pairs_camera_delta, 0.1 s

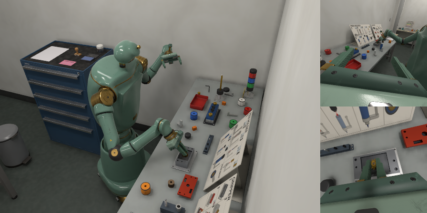R 140 260 1495, 62 74 25, -36 56 -75, 15. L 92 -309 1937, 17 65 -74, -97 23 -2, 110. Base. Camera 1157, -4 -81 -59

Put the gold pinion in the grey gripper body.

R: position x=-1 y=+0 z=+1 rotation rx=-0.1 ry=+0.0 rz=+0.1 grip=+14 | L: position x=+0 y=+0 z=+0 | base forward=+0 left=+0 turn_left=+0.0
